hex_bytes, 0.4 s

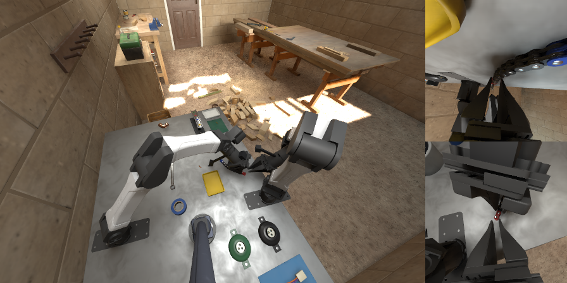R 175 595 317, -64 77 -10, -17 -1 99, 12. L 132 624 325, 64 73 -24, 34 2 94, 18. Camera 640, 0 77 63, 100 0 0

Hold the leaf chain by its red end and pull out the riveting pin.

800800800800800800D608147E681583D7EB7D1D75
